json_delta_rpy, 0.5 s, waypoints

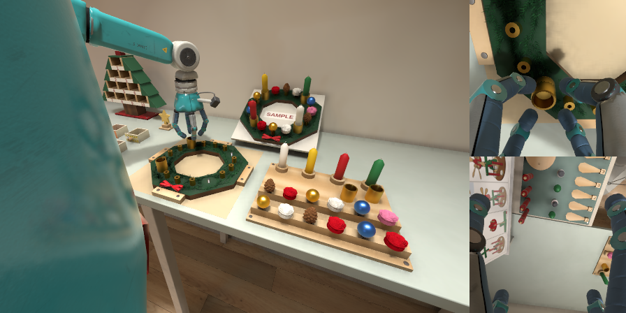R 521 -255 407, 0 0 -100, 0 100 0, 126, tips 0 -73 123, 72 0 123, 0 72 123, -72 0 123. L 327 622 59, 0 0 -100, -19 -98 0, 34, tips 0 24 123, 24 0 124, 0 -24 123, -24 0 124. Base. Head 57 31. Camera 126 75 314, 47 72 -51, 83 -55 0

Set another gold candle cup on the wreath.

{"right": {"position": {"x": -0.1, "y": -0.2, "z": 0.0}, "thumb": {"thumb_x": 0.0, "thumb_y": 0.1, "thumb_z": 0.0}, "index": {"index_x": -0.1, "index_y": 0.0, "index_z": 0.0}, "middle": {"middle_x": 0.0, "middle_y": -0.1, "middle_z": 0.0}}, "left": {"position": {"x": 38.9, "y": -157.7, "z": 21.8}, "rotation": {"roll": 0.3, "pitch": 0.0, "yaw": 32.0}, "grip": 0.29, "thumb": {"thumb_x": 0.0, "thumb_y": 0.5, "thumb_z": 0.0}, "index": {"index_x": 1.0, "index_y": 0.0, "index_z": -0.9}, "middle": {"middle_x": 0.0, "middle_y": -0.8, "middle_z": 0.0}, "ring": {"ring_x": -0.9, "ring_y": 0.0, "ring_z": 0.0}}}
